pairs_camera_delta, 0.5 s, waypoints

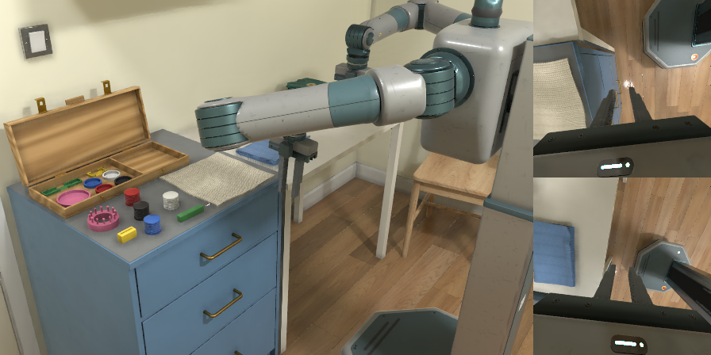R 279 -198 1727, -1 89 46, 81 28 -51, 30. L 62 35 1487, -7 86 50, 79 35 -50, 34. Base. Camera 1548, 1 -89 -46

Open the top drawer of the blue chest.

R: position x=+0 y=+0 z=+0 | L: position x=-108 y=+130 z=-45 rotation rx=+20.4 ry=-10.5 rz=+23.7 | base forward=+0 left=+0 turn_left=+0.0
